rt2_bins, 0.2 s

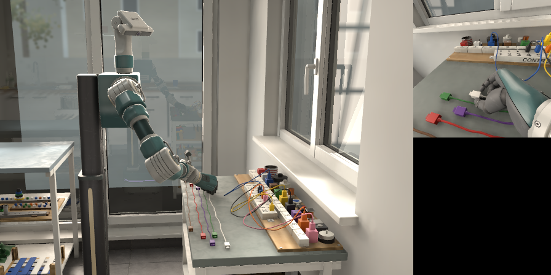R 409 36 814, 9 66 -74, 100 -8 4, 9, tips 17 30 124, 16 66 125, 6 43 74, -10 40 66, -21 39 60. Base. Camera 187 -1806 1434, 11 97 -20, 99 -11 1

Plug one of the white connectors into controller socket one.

0 128 128 128 128 128 128 240 129 133 127 128 126 128 128 128 128 128 128 128 128 128 128 128 128 128
